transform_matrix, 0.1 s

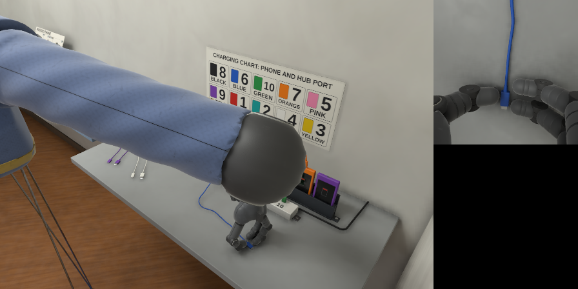R 575 -533 854, -7 -6 -100, 99 -14 -6, 15, tips 0 -20 159, 15 18 160, -15 18 160. Base. Camera 35 -951 1661, 58 61 -54, 73 -69 1
matrix: 0.134 0.989 -0.069 0.575 0.988 -0.138 -0.065 -0.533 -0.074 -0.060 -0.995 0.854; gripper: 0.015; thumb: 0.000 -0.020 0.159; index: 0.015 0.018 0.160; middle: -0.015 0.018 0.160
base: 0.000 0.000 0.000

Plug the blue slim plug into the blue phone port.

matrix: 0.133 0.989 -0.070 0.575 0.988 -0.138 -0.066 -0.532 -0.075 -0.061 -0.995 0.854; gripper: 0.009; thumb: 0.000 -0.014 0.158; index: 0.015 0.014 0.160; middle: -0.015 0.013 0.160
